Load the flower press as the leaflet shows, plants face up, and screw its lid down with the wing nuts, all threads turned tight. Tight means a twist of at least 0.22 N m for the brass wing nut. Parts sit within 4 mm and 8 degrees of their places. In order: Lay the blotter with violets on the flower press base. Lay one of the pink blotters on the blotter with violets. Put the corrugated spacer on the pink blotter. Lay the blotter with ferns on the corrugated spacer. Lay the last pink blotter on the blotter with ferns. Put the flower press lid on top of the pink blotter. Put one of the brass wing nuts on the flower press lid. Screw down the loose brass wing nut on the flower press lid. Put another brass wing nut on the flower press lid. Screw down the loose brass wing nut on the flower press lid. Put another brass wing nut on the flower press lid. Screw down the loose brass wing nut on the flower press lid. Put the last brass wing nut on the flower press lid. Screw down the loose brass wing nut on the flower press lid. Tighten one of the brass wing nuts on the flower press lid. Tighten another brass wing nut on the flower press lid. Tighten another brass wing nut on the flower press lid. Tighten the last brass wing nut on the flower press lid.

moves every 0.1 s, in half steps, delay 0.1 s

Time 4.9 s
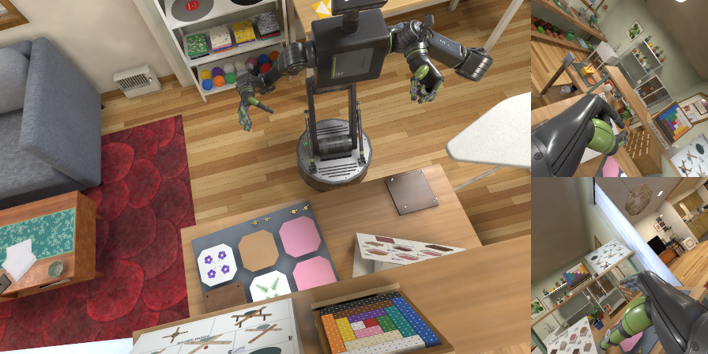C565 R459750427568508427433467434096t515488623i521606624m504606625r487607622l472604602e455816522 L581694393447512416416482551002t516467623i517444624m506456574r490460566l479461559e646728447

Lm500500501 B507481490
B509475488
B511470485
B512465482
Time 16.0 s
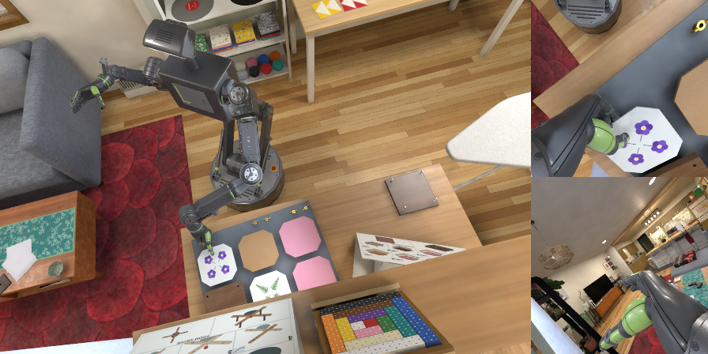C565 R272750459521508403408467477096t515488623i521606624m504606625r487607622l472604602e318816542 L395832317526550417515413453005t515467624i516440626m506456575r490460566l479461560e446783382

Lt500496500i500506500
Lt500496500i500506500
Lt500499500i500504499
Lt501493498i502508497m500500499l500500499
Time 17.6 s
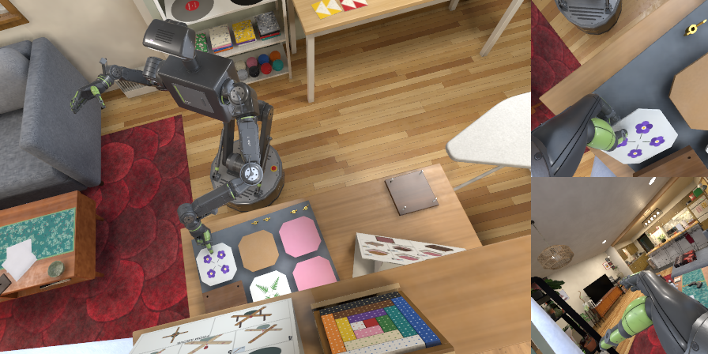C565 R272750458521508403408467477096t515488623i521606624m504606625r487607622l472604602e318816542 L395827317526550417515413453000t515461624i517448625m506456565r490459558l479459552e446781382

L502432501t502487495m500499498r500499499l500499499
L507416504
L516410505
L541420512500508500500t503486495i502511496r500499499
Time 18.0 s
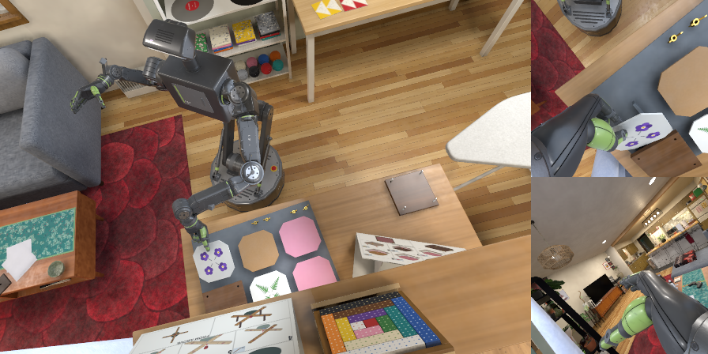C565 R272750458521508403408467477096t515488623i521606624m504606625r487607622l472604602e318816542 L396809317526550417515413452000t515462623i517449624m506455563r490459557l478458551e448773379

L572436519500516500500
L594458524500518500500
L606474529501520498500
L610482529501522498500
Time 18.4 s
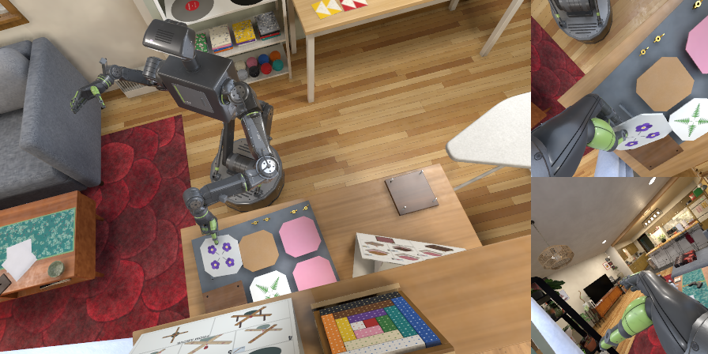C565 R272750459521508403408467477096t515488623i521606624m504606625r487607622l472604602e318816542 L411800321516550415509413451000t515462624i517449625m506455563r490458556l478458551e463770381

L609482528500522500500
L606480529500520500500
L606480529500520500500
L606482529500522500500
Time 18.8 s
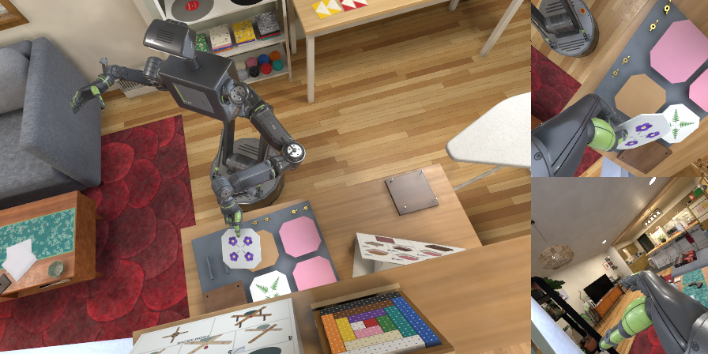C565 R272750458521508403408467477096t515488623i521606624m504606625r487607622l472604602e318816542 L434796327502550413501413450000t515462624i517449625m506455563r490458556l478458551e488766392

L606480529501522498500
L606480529503522499500
L606480529502522501500
L605480526500520500500
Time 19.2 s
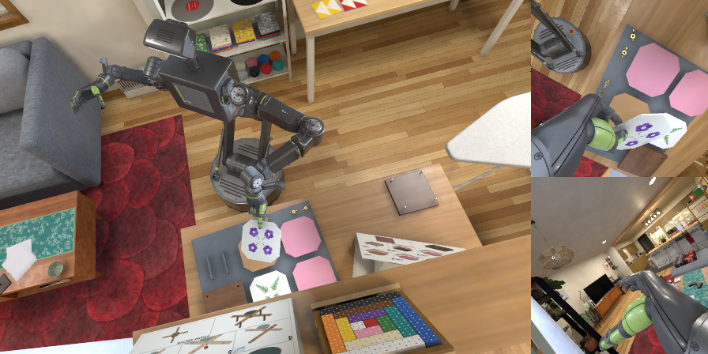C565 R273750459521508403408467477096t515488623i521606624m504606625r487607622l472604602e318816542 L456792333488550414493413450000t515462624i517449625m506455563r490458556l478458551e507756411

L607480527500520500500
L606482529501522498500
L604482528501522498500e520458581
L601482526500522500500
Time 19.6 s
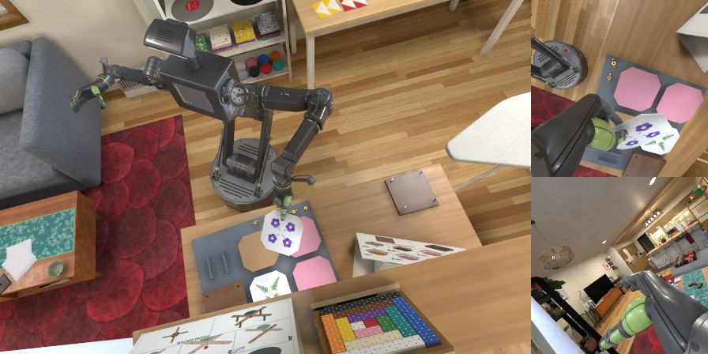C565 R273750459521508403408467477096t515488623i521606624m504606625r487607622l472604602e318816542 L479788339475550417485413452000t515462624i517449625m506455563r490458556l478458551e517741432

L595482523502520501500t503485494i501510496r500499500
L581486519501518498500
L564488516501514498500
L545490510500510500500
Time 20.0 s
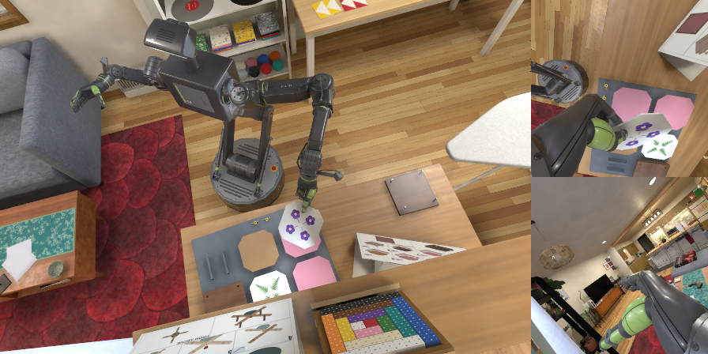C565 R273750459521508403408467477096t515488623i521606624m504606625r487607622l472604602e318815542 L498785344463550421479413455000t515462624i517449625m506455563r490457556l478458551e519736444

L528494507500508500500
L514496504
hold
hold
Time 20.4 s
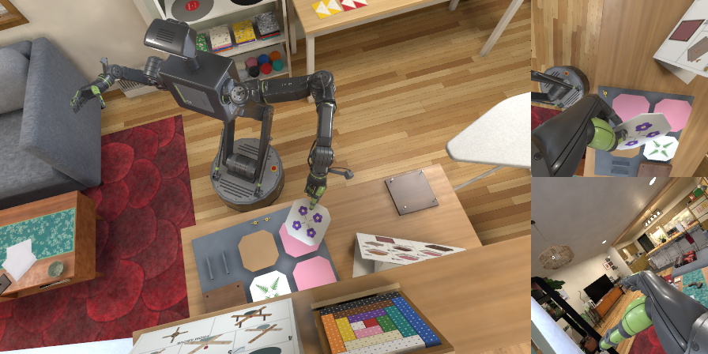C565 R273750459521508403408467477096t515488623i521606624m504606625r487607622l472604602e318815542 L504784346460550423477413456000t515462624i517449625m506455563r490457556l478458551e519736447

hold
hold
hold
L494498499
L492498498
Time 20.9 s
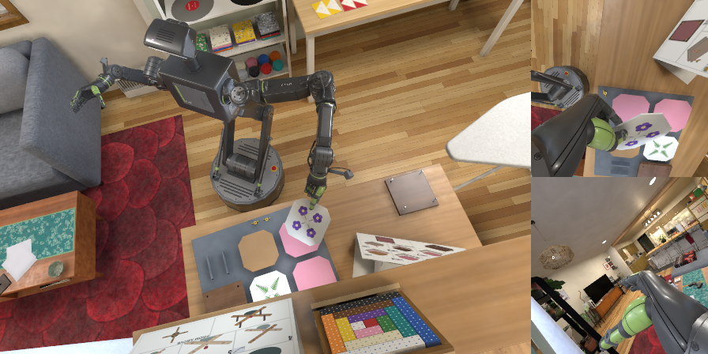C565 R273750459521508403408467477096t515488623i521606624m504606625r487607622l472604602e318815542 L504784346460550423477413456000t515462624i517449625m506455563r490457556l478458551e519736447

hold
hold
hold
B501500502
